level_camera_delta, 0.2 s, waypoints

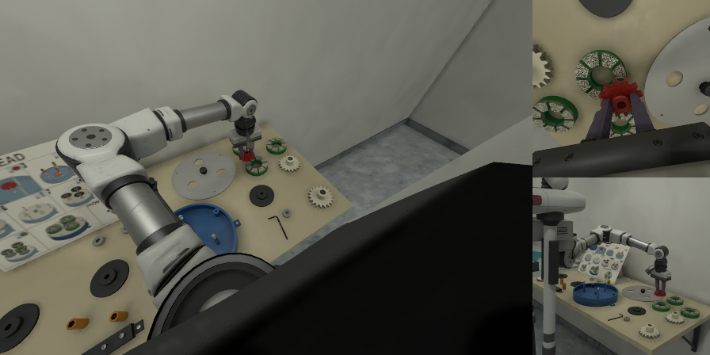R -81 511 527, -6 99 11, -88 0 -47, 29. Base. Camera 603, 0 79 61, 100 0 0

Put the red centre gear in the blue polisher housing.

R500500500499501500471 B449504500
